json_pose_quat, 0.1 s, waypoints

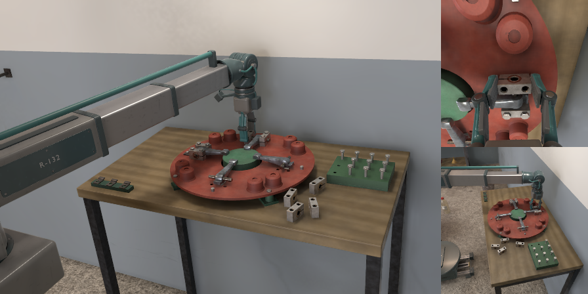R 894 -208 880, 0 0 -100, 100 0 0, 49. Camera -374 -805 1468, 80 44 -41, 44 -89 -9
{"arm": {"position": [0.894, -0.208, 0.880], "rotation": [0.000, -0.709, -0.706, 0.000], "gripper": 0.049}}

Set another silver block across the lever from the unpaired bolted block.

{"arm": {"position": [0.894, -0.220, 0.880], "rotation": [0.001, -0.705, -0.709, 0.001], "gripper": 0.038}}
